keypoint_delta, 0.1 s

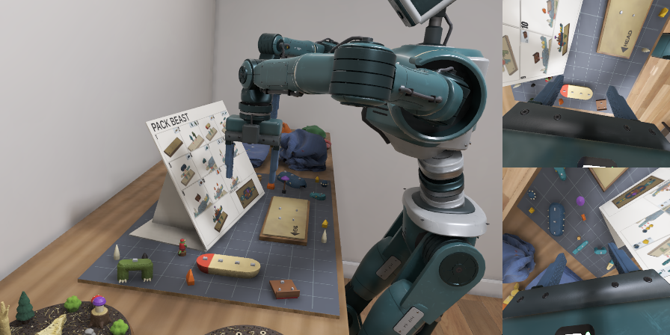R 59 231 1380, 0 100 -1, -60 0 -80, 79. L 18 284 937, 0 100 0, 98 0 -19, 81. Base. Camera 461, 2 28 96, 100 -7 0

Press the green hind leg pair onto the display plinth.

R474532542490500452508500549 L462518470460500529538500469
